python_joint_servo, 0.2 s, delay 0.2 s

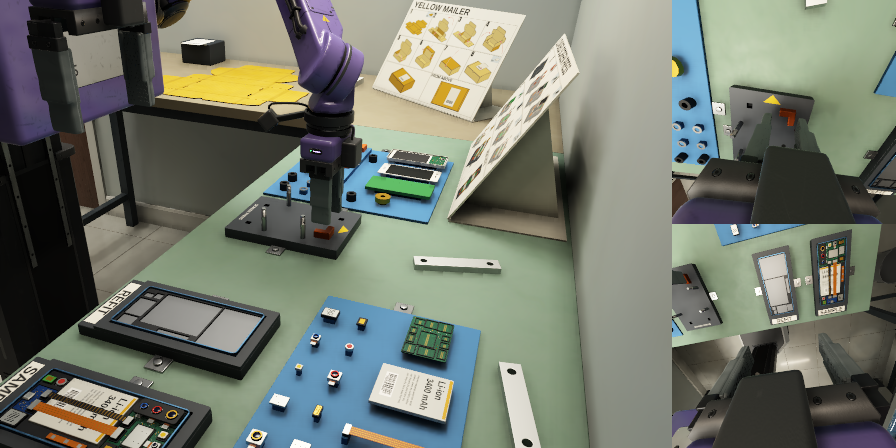R joints 158 66 46 123 81 116 -170, 381 -273 259, 0 0 -100, 0 -100 0, 94. L joints 127 -12 30 81 -7 -57 57, 518 -3 52, 1 0 -100, -2 -100 0, 35. Torso joints 697. Base. Camera 768 -700 411, -28 84 -46, 94 34 4
right.servo_j([2.755, 1.158, 0.798, 2.154, 1.418, 2.030, -2.975])
right.gripper.move(0.094)
left.servo_j([2.225, -0.207, 0.519, 1.417, -0.125, -1.001, 0.995])
left.gripper.move(0.035)
torso.move(0.697)
base.move(0.000, 0.000, 0.000)

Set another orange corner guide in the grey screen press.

right.servo_j([2.756, 1.158, 0.799, 2.154, 1.418, 2.031, -2.976])
left.servo_j([2.348, 0.147, 0.536, 1.745, -0.399, -0.970, 0.473])
